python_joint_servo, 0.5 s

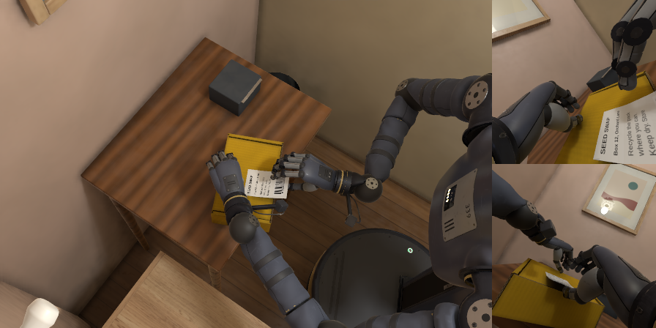R joints 18 35 -73 120 -64 -76 96, 471 -87 117, 82 6 -57, 58 -10 81, 38, tips 15 18 124, 21 70 125, 4 71 125, -12 72 122, -27 73 109. L joints 44 14 -56 73 -92 23 133, 616 -105 99, 30 -55 -78, -38 69 -62, 11, tips 16 -34 125, 21 -60 125, 4 -60 125, -12 -61 122, -28 -63 110. Torso joints 719. Base. Camera 493 411 1264, 6 -41 -91, -98 -21 3
right.servo_j([0.318, 0.614, -1.271, 2.097, -1.118, -1.320, 1.678])
right.gripper.move(0.038)
right.move_thumb(0.015, 0.018, 0.124)
right.move_index(0.021, 0.070, 0.125)
right.move_middle(0.004, 0.071, 0.125)
right.move_ring(-0.012, 0.072, 0.122)
right.move_little(-0.027, 0.073, 0.109)
left.servo_j([0.762, 0.241, -0.975, 1.274, -1.612, 0.407, 2.313])
left.gripper.move(0.011)
left.move_thumb(0.016, -0.034, 0.125)
left.move_index(0.021, -0.060, 0.125)
left.move_middle(0.004, -0.060, 0.125)
left.move_ring(-0.012, -0.061, 0.122)
left.move_little(-0.028, -0.063, 0.110)
torso.move(0.719)
base.move(0.000, 0.000, 0.000)

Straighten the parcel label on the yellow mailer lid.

right.servo_j([0.310, 0.606, -1.274, 2.068, -1.134, -1.312, 1.701])
right.gripper.move(0.036)
right.move_thumb(0.015, 0.020, 0.124)
right.move_little(-0.027, 0.074, 0.109)
left.servo_j([0.772, 0.249, -0.983, 1.281, -1.634, 0.409, 2.343])
left.gripper.move(0.027)
left.move_thumb(0.006, -0.018, 0.126)
